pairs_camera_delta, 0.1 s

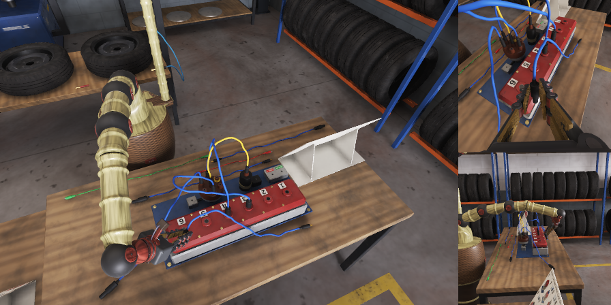R -158 283 894, 40 8 91, 80 46 -39, 20. Base. Camera 1059, 1 -66 -75

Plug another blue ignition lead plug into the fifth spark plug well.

position x=+22 y=-6 z=+2 rotation rx=+9.5 ry=+10.2 rz=-0.9 grip=-20 | base forward=+0 left=+0 turn_left=+0.0
